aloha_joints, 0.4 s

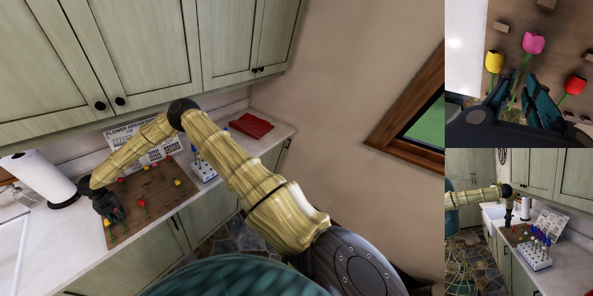R joints 100 -1 55 85 114 60 66, 678 202 47, -13 -2 -99, 13 -99 1, 22. Torso joints 831. Base. Camera 123 -45 770, 65 -41 -64, -53 -85 0
[1.748, -0.016, 0.963, 1.475, 1.987, 1.048, 1.147, 0.20, 0.831, 0.000, 0.000, 0.000]

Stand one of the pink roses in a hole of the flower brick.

[1.733, -0.020, 0.953, 1.467, 1.976, 1.036, 1.148, 0.20, 0.831, 0.000, 0.000, 0.000]
